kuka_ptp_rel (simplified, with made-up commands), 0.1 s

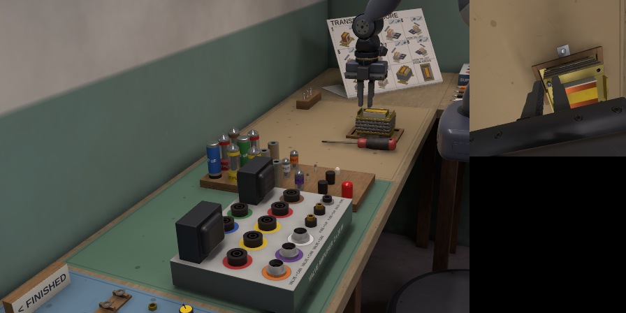R joints 9 32 112 0 36 80, 398 -56 884, 1 0 -100, -100 0 -1, 16. Torso joints 516. Base. Camera 28 1426 1329, 45 -81 -37, -89 -46 -7

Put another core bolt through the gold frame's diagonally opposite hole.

PTP_REL {A1 0.71, A2 -0.47, A3 -1.99, A4 0.00, A5 2.46, A6 -0.71}
